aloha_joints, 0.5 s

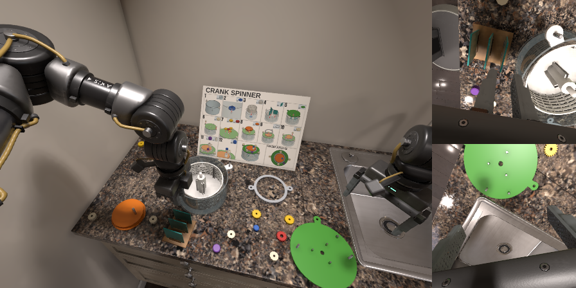R joints 120 47 -126 126 -68 9 -147, 430 -330 214, 0 0 -100, 76 65 0, 110. L joints 103 22 -114 120 -67 1 86, 436 159 156, 0 0 -100, 99 -17 0, 20. Torso joints 883. Base. Camera 131 11 674, 72 9 -69, 13 -99 0
[1.804, 0.385, -1.991, 2.103, -1.178, 0.024, 1.509, 0.18, 2.097, 0.827, -2.205, 2.195, -1.182, 0.153, -2.561, 1.00, 0.883, 0.000, 0.000, 0.000]

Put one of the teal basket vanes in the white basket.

[1.708, 0.380, -2.026, 2.062, -1.154, -0.071, 1.469, 0.18, 2.098, 0.829, -2.206, 2.198, -1.183, 0.153, -2.561, 1.00, 0.883, 0.000, 0.000, 0.000]
